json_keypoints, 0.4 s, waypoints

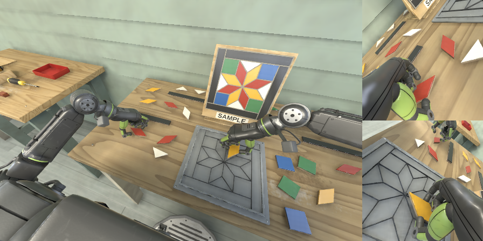R 408 -68 25, -11 1 -99, 2 100 1, 19, tips 17 23 107, 17 69 108, 7 45 62, -10 43 56, -22 42 51. L 372 320 18, -7 -11 -99, -83 55 0, 26, tips 16 -18 106, 16 -75 107, 6 -44 75, -10 -40 66, -22 -39 59. Base. Camera 97 28 474, 64 22 -73, 33 -94 0
{"right": {"points": [422.0, -69.0, 144.3, 408.0, -87.6, 24.9, 408.8, -48.6, 25.2], "thumb": [17.0, 23.0, 106.7], "index": [17.1, 69.0, 108.0], "middle": [6.6, 45.1, 62.2], "ring": [-10.0, 42.9, 55.7], "little": [-22.1, 42.1, 50.9]}, "left": {"points": [380.7, 333.8, 137.3, 353.1, 333.0, 18.3, 391.6, 307.5, 18.5], "thumb": [16.2, -18.1, 106.4], "index": [16.3, -74.9, 107.3], "middle": [6.2, -43.5, 74.6], "ring": [-9.9, -40.2, 66.4], "little": [-21.6, -39.2, 59.3]}, "base": [0.0, 0.0, 0.000]}

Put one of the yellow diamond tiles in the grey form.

{"right": {"points": [421.2, -66.5, 143.4, 407.5, -77.4, 24.1, 408.0, -53.6, 24.3], "thumb": [17.4, 28.2, 105.1], "index": [18.1, 62.0, 105.9], "middle": [6.6, 44.4, 63.0], "ring": [-10.3, 42.3, 55.8], "little": [-21.7, 42.1, 51.0]}, "left": {"points": [380.5, 333.2, 137.4, 353.0, 332.8, 18.3, 392.0, 307.0, 18.6], "thumb": [16.1, -17.8, 106.5], "index": [16.2, -74.2, 106.9], "middle": [6.2, -44.3, 74.1], "ring": [-9.9, -40.2, 66.5], "little": [-21.5, -39.3, 59.8]}, "base": [0.0, -0.3, 0.000]}
